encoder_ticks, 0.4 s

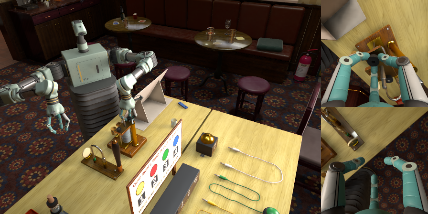R joints 95 61 -80 125 -138 116 -25, 465 -300 209, 33 -6 -94, -62 -77 -16, 53, tips 0 -34 146, 30 17 147, -30 17 146. L joints 104 19 -102 83 -107 101 60, 546 78 180, -1 0 -100, 87 50 -1, 23, tips 0 17 146, 18 -11 146, -17 -11 146. Torso joints 317. Base. Camera 1637 -286 1085, -71 38 -59, 49 87 -3
3126,2738,1133,3475,475,3373,1761,53,0,-34,146,30,17,147,-30,17,146,3230,2269,883,2994,829,3201,2732,23,0,17,146,18,-11,146,-17,-11,146,317,0,0,2048

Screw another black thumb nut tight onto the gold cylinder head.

3126,2738,1133,3475,475,3373,1761,53,0,-34,146,30,17,147,-30,17,146,3238,2259,853,2991,854,3171,2359,8,1,7,141,1,-1,137,-2,-4,139,317,0,0,2048
